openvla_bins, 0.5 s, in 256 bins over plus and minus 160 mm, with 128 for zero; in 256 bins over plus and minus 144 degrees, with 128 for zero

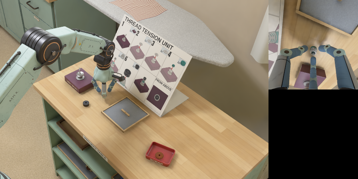R -137 9 1616, -4 73 68, -83 35 -43, 36, tips 0 -26 147, 22 13 146, -22 13 147. Camera 1136, 5 -73 -68

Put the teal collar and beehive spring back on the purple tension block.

128 133 133 128 128 128 55 128 132 128 125 126 128 131 125 128
